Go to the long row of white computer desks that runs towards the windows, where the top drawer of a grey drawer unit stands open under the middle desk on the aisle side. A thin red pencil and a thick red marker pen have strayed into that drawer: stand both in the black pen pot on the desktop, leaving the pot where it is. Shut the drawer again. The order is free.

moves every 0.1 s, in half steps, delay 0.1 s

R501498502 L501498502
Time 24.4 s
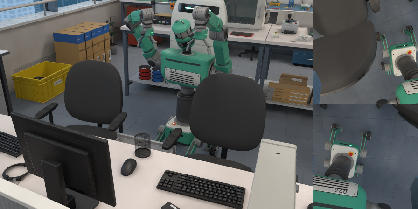C526 R487645765500600500415500552116e459616841 L561629685500600500415500552116e600614749

R501494502 L501494502
R501486502e499490496 L503484503e496490495
R500474503e497476497 L501474504e499476498
R501462504e499464498 L501462504e497466497
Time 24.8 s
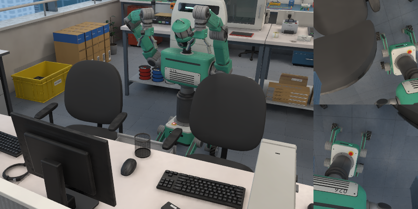C526 R487643764500600500415500552116e459615841 L561627684500600500415500552116e600614749

R503454503e502460496 L500454503e495466491
R501444502e505458493 L501446502e491468487
R501450502e503460495 L501450502e494466490
R501456502e499460496 L500456503e496464493
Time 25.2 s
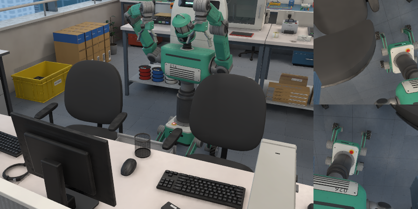C526 R487632765500600500415500552116e459606841 L561617684500600500415500552116e599606748

R500456503e499460496 L500456503e496464493
R500454503e500460497 L501454502e496464493
R500458503e499460496 L503460503e497462497
R501458502e499462496 L503460503e497462497
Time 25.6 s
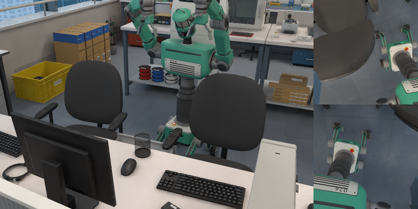C526 R487623765500600500415500552116e460597841 L561608684500600500415500552116e599597747

R501458502e499462496 L501456504e496464495
R501458502e499462496 L500456503e496464493
R501458504e499460496 L501458502e498462494
R501456504e500460497 L501458502e496462495
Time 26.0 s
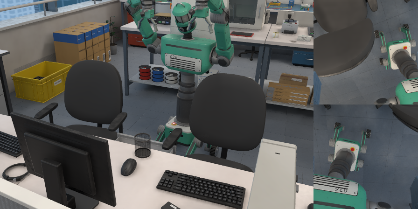C526 R487615764500600500415500552116e460588841 L561599685500600500415500552116e599588748

R501456502e500460497 L503458503e496462495
R501458502e499462496 L501458504e496462495
R501458502e499462496 L500456503e498462494
R500462503e497460497 L500460503e499460498
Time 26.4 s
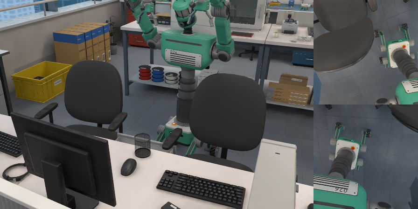C526 R487605765500600500415500552116e460579841 L561590685500600500415500552116e599578748

R500470503e495464497 L503472503e503458503
R501482504e495480497 L503482503e501476502
hold
hold
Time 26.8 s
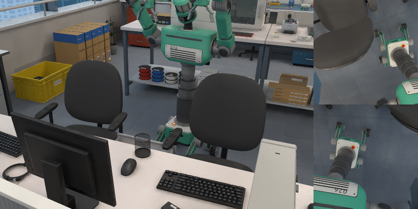C526 R487601765500600500415500552116e459571841 L561585685500600500415500552116e600570749

hold
hold
hold
R501496502 B501500502
B505499509
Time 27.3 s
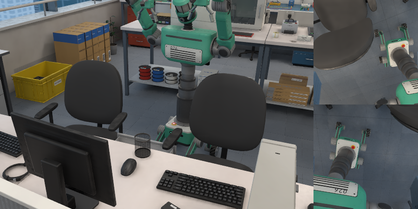C526 R487601765500600500415500552116e459571841 L561585684500600500415500552116e600570749

B510497521
B516496532
B521495542
B526494552
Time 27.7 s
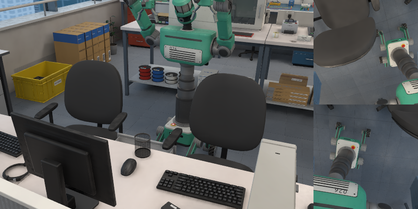C526 R488600757500600500412500547116e455571832 L567585682500600500412500547116e602570748

B530493560
B533492567
B536492572
L503498503 B538492575
